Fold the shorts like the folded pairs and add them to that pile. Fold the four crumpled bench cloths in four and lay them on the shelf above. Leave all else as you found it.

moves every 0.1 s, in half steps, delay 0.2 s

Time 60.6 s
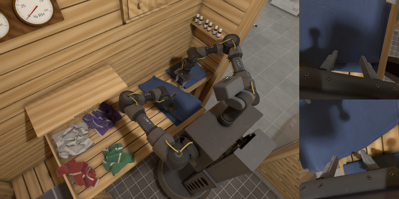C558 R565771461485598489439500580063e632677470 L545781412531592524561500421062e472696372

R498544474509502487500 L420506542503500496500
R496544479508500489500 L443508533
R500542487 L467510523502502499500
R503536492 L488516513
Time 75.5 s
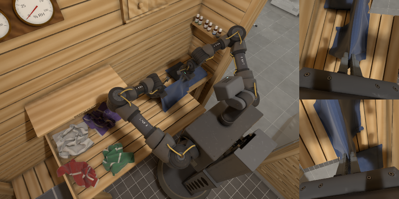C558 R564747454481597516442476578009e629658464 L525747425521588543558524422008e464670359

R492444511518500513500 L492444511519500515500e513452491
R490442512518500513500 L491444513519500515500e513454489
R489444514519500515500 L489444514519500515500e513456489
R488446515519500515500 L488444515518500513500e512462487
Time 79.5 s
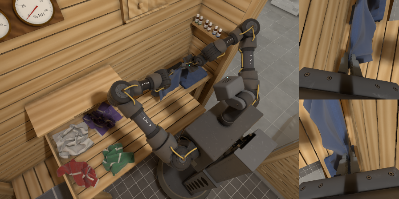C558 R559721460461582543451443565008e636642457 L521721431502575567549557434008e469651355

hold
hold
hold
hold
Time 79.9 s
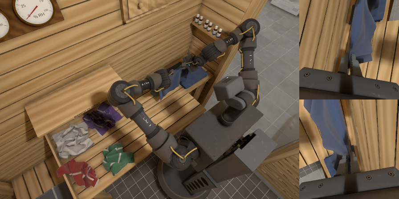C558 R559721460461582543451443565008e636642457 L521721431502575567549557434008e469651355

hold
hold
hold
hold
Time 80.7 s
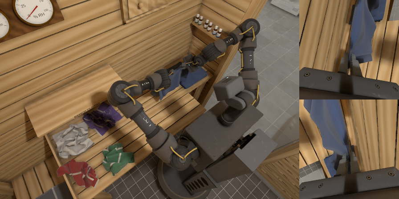C558 R559721460461582543451443565008e636642457 L521721431502575567549557434008e469651355

hold
hold
hold
hold
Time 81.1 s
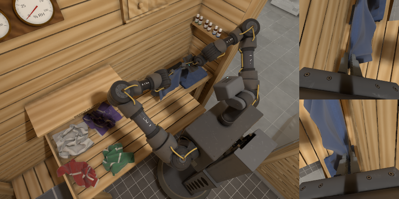C558 R559721460461582543451443565008e636642457 L521721431502575567549557434008e469651355

hold
hold
hold
hold
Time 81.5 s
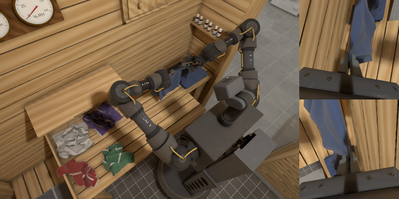C558 R559721460461582543451443565008e636642457 L521721431502575567549557434008e469651355

hold
hold
hold
hold
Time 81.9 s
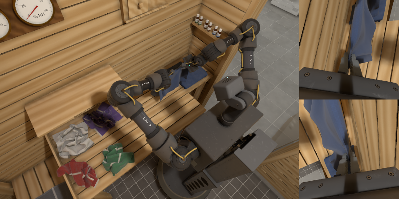C558 R559721460461582543451443565008e636642457 L521721431502575567549557434008e469651355

hold
hold
hold
hold
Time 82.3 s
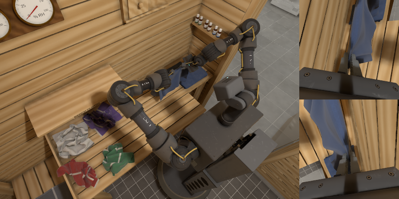C558 R559721460461582543451443565008e636642457 L521721431502575567549557434008e469651355

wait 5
B500500497
B500500486
B500500470
R505500502 B500500454
R508500503 L508500503 B500500442
B500500434
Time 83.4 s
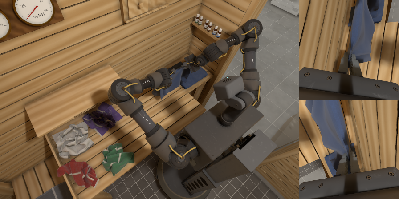C558 R564721461463582544453443567008e641642455 L525721433505574567547557432008e470651360

R504498498 B500500431
L499498498 B500500431
B500500436
B500500446
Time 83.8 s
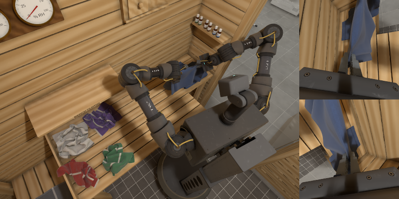C558 R592721465472582550467443575008e665642444 L548721445518575564533557425008e480651383

B500500458
B500500473
L495498498 B500500489
R493498499 L492498497
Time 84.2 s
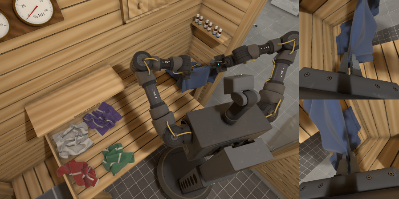C558 R616721463481582554480443579008e685642430 L569721451528575560520557420008e491651401

hold
hold
hold
hold
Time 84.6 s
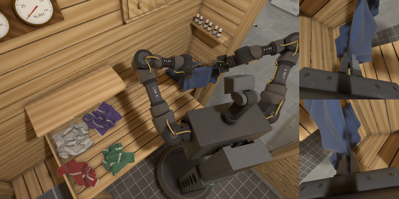C558 R618721463482582555482443580008e686642429 L571721452529575560518557420008e492651403

hold
hold
hold
hold
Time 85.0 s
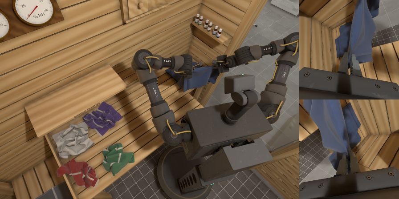C558 R618721463482582555482443580008e686642429 L571721452529575560518557420008e492651403

hold
hold
hold
hold
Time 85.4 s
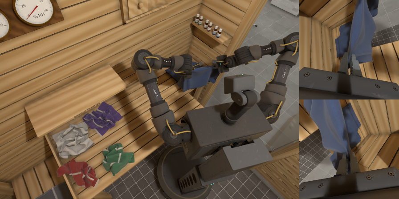C558 R618721463482582555481443580008e686642429 L571721452529575560518557420008e492651403

hold
hold
hold
hold
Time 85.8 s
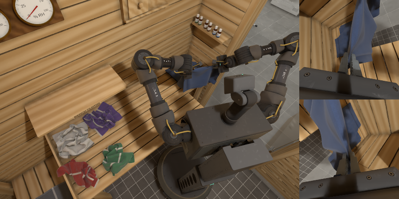C558 R618721463482582555481443580008e686642429 L571721452529575560518557420008e492651403

hold
hold
hold
hold
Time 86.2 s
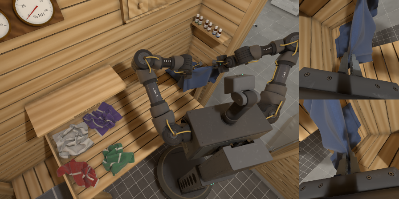C558 R618721463482582555482443580008e686642429 L571721452529575560518557420008e492651403

hold
hold
hold
hold
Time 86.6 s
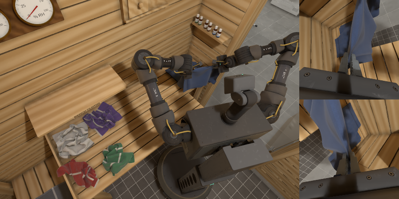C558 R618721463482582555482443580008e686642429 L571721452529575560518557420008e492651403

hold
hold
hold
hold
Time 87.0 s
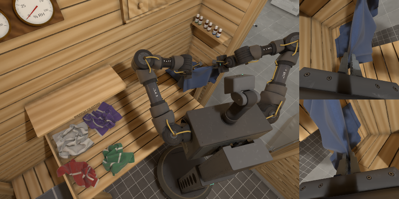C558 R618721463482582555481443580008e686642429 L571721452529575560518557420008e492651403

hold
hold
hold
hold
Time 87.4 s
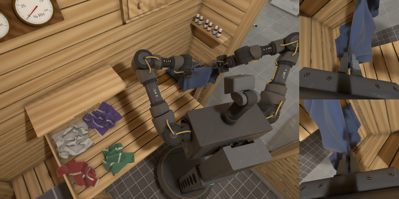C558 R618721463482582555481443580008e686642429 L571721452529575560518557420008e492651403

hold
hold
hold
hold
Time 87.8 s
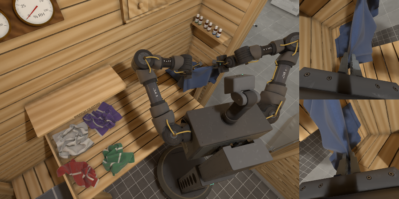C558 R618721463482582555481443580008e686642429 L571721452529575560518557420008e492651403

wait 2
R499500503 L498500501
R489500519508500503500 L491500513508498503500
R479500535515500504500 L484500526514494506500
R474502547520500504500 L479502535520492508500
R474500551521502505500 L479502538520492508500
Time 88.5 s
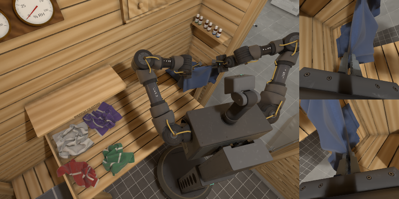C558 R617721465481580557482440578008e686643429 L570721453528573562518560422008e492651403

R476500550521502505500 L479502538520492508500
R475500548521500505500 L480500537520492508500
R477502547521500505500 L482500536520492508500
R477500547522500504500e479520517 L480502537520492508500
